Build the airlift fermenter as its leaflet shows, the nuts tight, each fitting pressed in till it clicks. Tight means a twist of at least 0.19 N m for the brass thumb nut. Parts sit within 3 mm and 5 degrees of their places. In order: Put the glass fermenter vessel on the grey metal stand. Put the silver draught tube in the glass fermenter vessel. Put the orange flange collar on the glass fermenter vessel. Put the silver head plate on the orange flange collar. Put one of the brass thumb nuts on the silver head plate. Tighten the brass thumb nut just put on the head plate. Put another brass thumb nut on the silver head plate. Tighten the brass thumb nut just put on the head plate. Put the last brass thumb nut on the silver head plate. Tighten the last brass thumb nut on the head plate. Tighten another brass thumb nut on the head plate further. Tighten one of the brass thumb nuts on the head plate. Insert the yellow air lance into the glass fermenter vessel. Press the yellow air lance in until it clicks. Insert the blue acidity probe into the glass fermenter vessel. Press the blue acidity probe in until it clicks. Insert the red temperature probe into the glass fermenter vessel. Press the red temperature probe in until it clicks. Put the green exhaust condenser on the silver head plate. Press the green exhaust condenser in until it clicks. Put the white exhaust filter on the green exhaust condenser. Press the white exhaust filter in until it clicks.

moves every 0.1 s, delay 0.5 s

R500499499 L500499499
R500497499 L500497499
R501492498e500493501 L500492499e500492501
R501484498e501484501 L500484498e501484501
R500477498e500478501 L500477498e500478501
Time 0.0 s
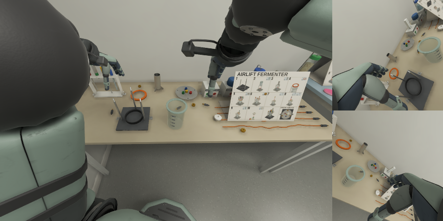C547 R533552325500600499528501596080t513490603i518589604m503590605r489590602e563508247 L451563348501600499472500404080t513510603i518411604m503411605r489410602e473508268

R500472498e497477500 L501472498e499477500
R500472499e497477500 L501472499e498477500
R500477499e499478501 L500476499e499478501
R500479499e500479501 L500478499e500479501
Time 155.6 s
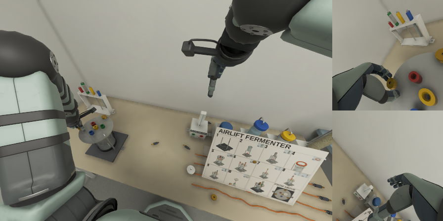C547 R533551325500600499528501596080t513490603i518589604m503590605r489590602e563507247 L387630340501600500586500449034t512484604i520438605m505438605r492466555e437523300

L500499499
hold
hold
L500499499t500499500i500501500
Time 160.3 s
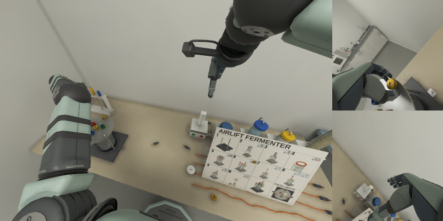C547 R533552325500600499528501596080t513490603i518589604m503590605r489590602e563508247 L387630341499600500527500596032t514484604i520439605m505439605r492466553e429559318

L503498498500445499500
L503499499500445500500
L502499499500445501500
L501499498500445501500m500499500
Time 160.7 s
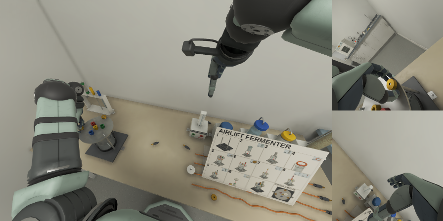C547 R533551325500600499528501596080t513490603i518589604m503590605r489590602e563507247 L387630340499600501493499600033t513484604i520438605m505438605r492466555e414555310

L500499498501445500500
L501499499501445500500
L501499499500445500500
L501499499500445500500
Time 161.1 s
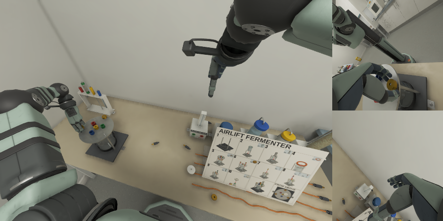C547 R533551325500600499528501596080t513490603i518589604m503590605r489590602e564507247 L387630340500600500431500573033t513484604i520438605m505438605r492466555e402554302

L500499499501446501500e501473476
L500498499501446501500e515469492
L500497500501445500500e526467506
L501498501501444500500e536470517
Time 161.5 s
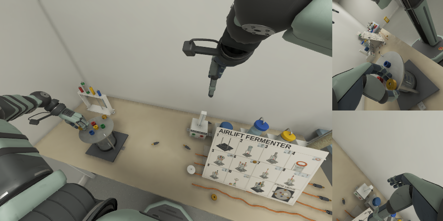C547 R533551325500600499528501596080t513490603i518589604m503590605r489590602e564508247 L388630341500600499400499492033t513484604i520438605m505437605r492466555e392545285

L500498501501444500500e546474529
L500498500501445500500e556481538
L500498500501445500500e557486534
L501499500501446500500
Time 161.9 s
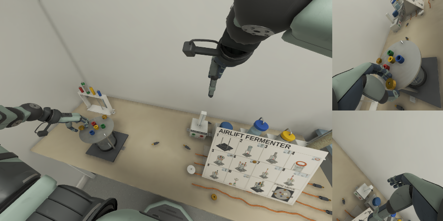C547 R533552325500600499528501596080t513490603i518589604m503590605r489590602e564508247 L388630341500600499435499424033t513484604i520438605m505437605r492466555e397533280

L500499499501446500500
L499498499501450500500
L500498500501458500500
L500498500501470500500
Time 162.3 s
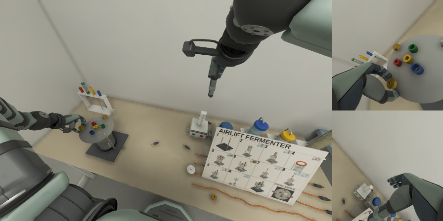C547 R533552325500600499528501596080t513490603i518589604m503590605r489590602e563508247 L387630341500600499500499400033t513484604i520438605m505437605r492466555e412525289

L500499499501484500500
hold
hold
hold
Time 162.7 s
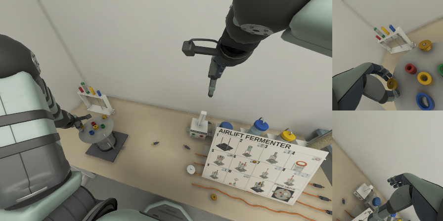C547 R533551325500600499528501596080t513490603i518589604m503590605r489590602e563508247 L387630341501600499568499427033t513484604i520438605m505437605r492466555e433522298

hold
hold
hold
L501499499t500499500m500501500
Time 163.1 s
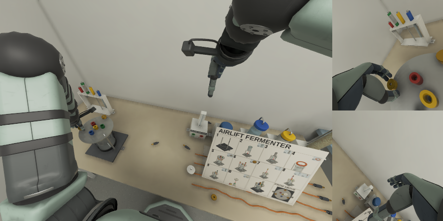C547 R533551325500600499528501596080t513490603i518589604m503590605r489590602e563507247 L387630341501600500586500449033t513484604i520438605m505437605r492466555e439524301

L502499499t500495500i500504500m500505500
hold
L501499499499502500500t500495500i500504500m500505500
L501499499499513500500t499500500i500499500m501500500
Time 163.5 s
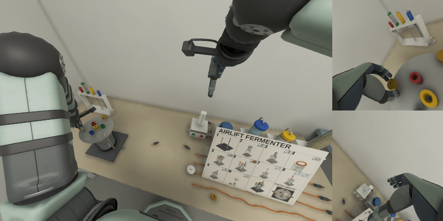C547 R533551325500600499528501596080t513490603i518589604m503590605r489590602e563508247 L387630341501600500586500449033t513484604i520438605m505437605r492466555e439524301

L501499498500527500500t500495499i500502500m500502499
L501500497500540500500t501488497i499506499m500506498r500500498
L500500498500548500500t502481494i499510498m499509497
L500499498501553500500m500509497r500500498
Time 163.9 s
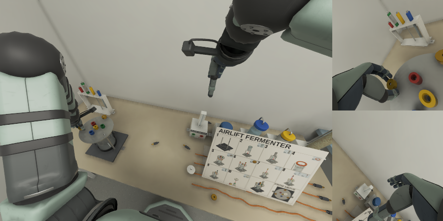C547 R533551325500600499528501596080t513490603i518589604m503590605r489590602e563508247 L387630341501600500586499448025t513480604i520442605m505442605r492466555e439524301

L500499499501555500500t500484495i499507498m500509497r500500498
L501499499500556500500t499484495r500500498
L501499499500556500500r500500498
L501499499500556500500t498485495i499506498m500507497r500500498
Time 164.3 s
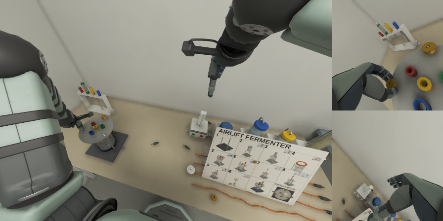C547 R533551325500600499528501596080t513490603i518589604m503590605r489590602e563507247 L387630341501600499564499423019t513476604i520444605m505444605r492466555e431522297

L502499499500556500500t498486496i499505499m500507498r500500498
L502499499500556500500t498487496i500504499m500506498r500500498
L502500499500556500500t498488496r500499498
L503500498500555500500t498490497i500502500m500504499
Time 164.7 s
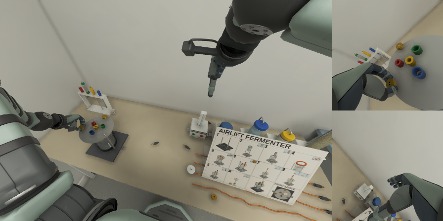C547 R533551325500600499528501596080t513490603i518589604m503590605r489590602e563508247 L388630341500600499492499400017t515475604i520446605m505445604r492466552e412526291

L503500498500554500500t498492498i499500500m500503499r500499499
L502500498499553500500t498492498i500499500m500502499r500499499
L500499499499552500500t498492498m500501500
L500499499500553500500t498490498i500501500
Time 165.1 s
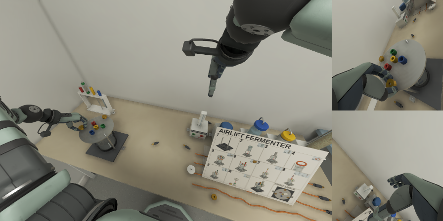C547 R533551325500600499528501596080t513490603i518589604m503590605r489590602e564508247 L388630341500600499423499436017t514476604i519446605m505445605r492466549e401539292

L502499499500554500500t498487497i499504499m500504499
L503499499499555500500t499485495i499506498m500507497e526500527
L503500499499556500500t499487496i499504499m500506498e532490528
L503499498499556501500t498490497i500502499m500504498e537488528
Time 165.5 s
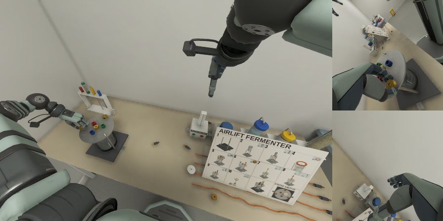C547 R534551325500600499528501596080t513490603i518589604m503590605r489590602e564508247 L388630340499600500400499509019t513478604i519447605m505446604r492465548e394557294

L502499498500555501500t498491498m500504499e542491528
L502499498499546501500m500503499e540498525
L503499498499532500500t498488497m500504499e541500523
L503500497499523500500t498486496i499503499m500505498
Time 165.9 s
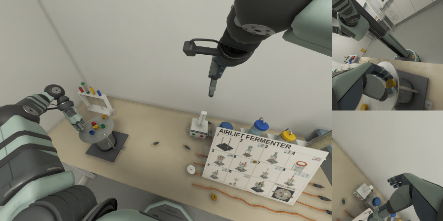C547 R533551325500600499528501596080t513490603i518589604m503590605r489590602e564508247 L387630340500600501434499575017t513476604i519447604m505445605r492464547e399563301

L502499497500516500500t499493498i500502500m500503499
L502498497500509501500t500501500i500500501m499500500
L502499497i500499500m500499500
Lt499501500m500499500
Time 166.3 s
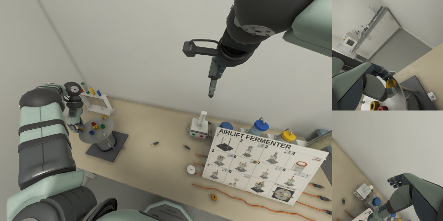C547 R533552325500600499528501596080t513490603i518589604m503590605r489590602e563507246 L387630340500600501509499600018t513477604i520447604m505445605r492464547e418559314

Lt499501500i500499499m500499500
Li500499500m500498500
Lt499505500i500495500m500495500
Lt499506500i500495501m500495500r500501504
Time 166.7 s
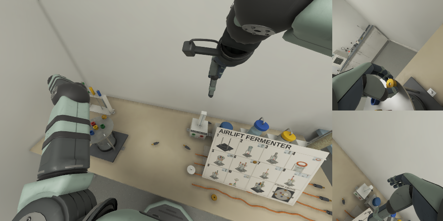C547 R533551325500600499528501596080t513490603i518589604m503590605r489590602e563507246 L387630340500600500528500596019t514477604i520446605m505445605r492464547e429559318

Lt499504500i500495501
Lr500501505
L500499498501493500500i500498500m500499500r500501504e488494495
L500500498501481500500r500501504
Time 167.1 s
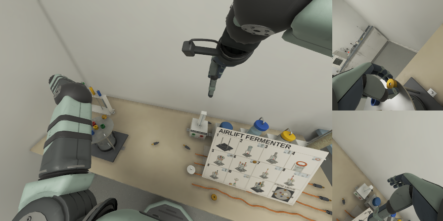C547 R533551325500600499528501596080t513490603i518589604m503590605r489590602e563507247 L387630340500600500528500596023t514479605i520444604m505443605r492464547e429559318

L501500497501467500500
L501499497500455500500
L502498497500448499500
L503498498500446499500
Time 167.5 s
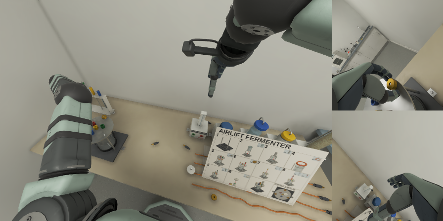C547 R533551325500600499528501596080t513490603i518589604m503590605r489590602e563507247 L387630340500600500528500596033t513484605i520439605m505438605r492465551e429559318

L503499498500445500500
L502499498500445501500
L501499498500445501500
L501499498501445500500
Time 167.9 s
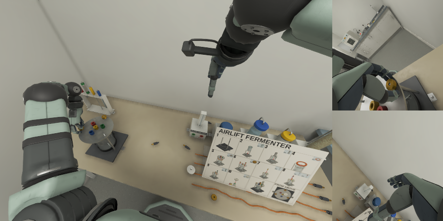C547 R533551325500600499528501596080t513490603i518589604m503590605r489590602e563507247 L387631340499600501485499599034t513484605i520438605m505438605r492466555e414555311

L501499499501445500500
L501499499500445500500
L501499499500446500500
L501499499500446501500e501473476
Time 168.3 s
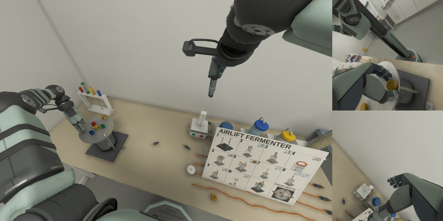C547 R533551325500600499528501596080t513490603i518589604m503590605r489590602e564508247 L387630340499600500414500551034t513484605i520438605m505438605r492466555e397552296

L501498499501445501500e514469491
L501497500501445500500e526468505
L501498501501445500500e535471517
L500498501501444500500e545474528
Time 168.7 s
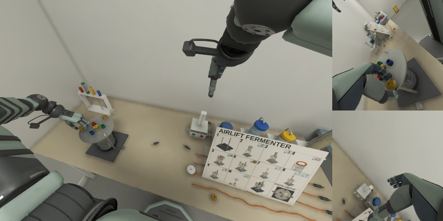C547 R533551325500600499528501596080t513490603i518589604m503590605r489590602e564508247 L388631340500600499403499474034t513484605i520438605m505438605r492466555e391543281

L500498501501444500500e550479531
L500499500501445500500
L500499500501446500500
L500498500501447500500
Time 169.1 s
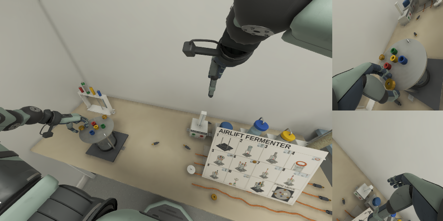C547 R533552325500600499528501596080t513490603i518589604m503590605r489590602e564508247 L388631340500600499442499419034t513484605i520438605m505438605r492466555e397533280

L500498500501450500500
L500498500501457501500
L500499499500468501500
L500499499500483500500
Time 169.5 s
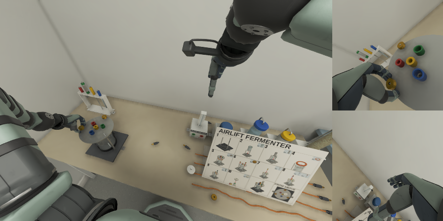C547 R533552325500600499528501596080t513490603i518589604m503590605r489590602e563508247 L388631341501600499527499404034t513484605i520438605m505438605r492466555e420522291

hold
hold
hold
hold
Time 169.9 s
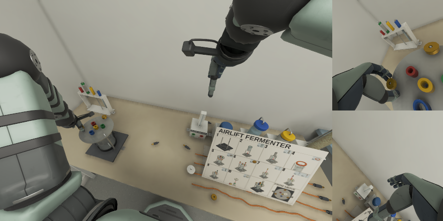C547 R533552325500600499528501596080t513490603i518589604m503590605r489590602e563508247 L387630341500600500580500441034t513484605i520438605m505438605r492466555e435523299

hold
hold
L501498499t500498500
L501498499t500495500i500504500m500504500
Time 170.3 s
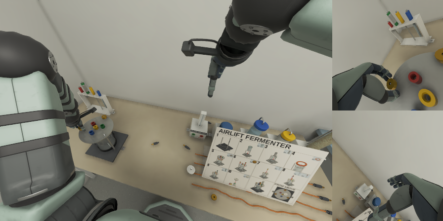C547 R533551325500600499528501596080t513490603i518589604m503590605r489590602e563507247 L387630341501600500586499448034t513484605i520438605m505438605r492466555e436523300

Lt500495500
L501499499500502500500t500495500i500504500m500504500
L501499499500513500500t500499500i500499500m500500501
L501499499500526500500t500495499i500502500m500502500r500500499
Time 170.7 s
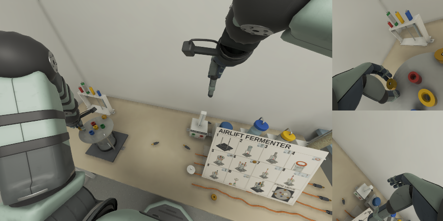C547 R533552325500600499528501596080t513490603i518589604m503590605r489590602e563508247 L387630341501600500586499448034t513484605i520438605m505438605r492466555e436523300

L500499498500539500500t501488497i499506499m500506498r500500498
L500500497500548500500t501481494i499510498m500510497r500500497
L500499498501553500500
L500499499501555500500t499483494i499507498m499509497r500500498
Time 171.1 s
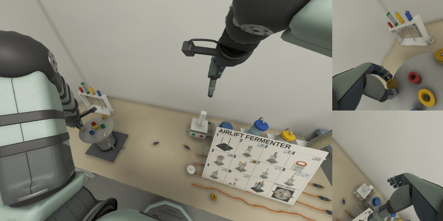C547 R533551325500600499528501596080t513490603i518589604m503590605r489590602e563508247 L387630341501600500585499447025t513479605i520442605m505442605r492466555e436523300

L500499499500556500500r500500498
L501499499500556500500t499484495r500500498
L501499499500556500500t498486496i500505499m500507498r500500498
L501499499500556500500t498488496i500504499m501505498r500500498
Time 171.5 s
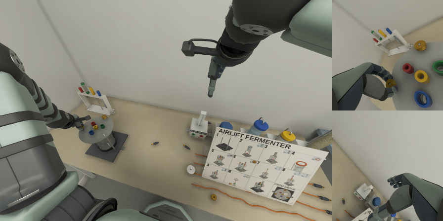C547 R533551325500600499528501596080t513490603i518589604m503590605r489590602e563507247 L388630341501600499549499413017t515475604i519446605m505444605r492466553e423522293

L501499499500556500500t497491498i500501500m501504499r500500498
L502500499500556500500t496494498i500499500m501502499r500499498
L502500499500557500500t496495498m500501499
L502500499500557500500t496496499i500498500m501500500r500499500
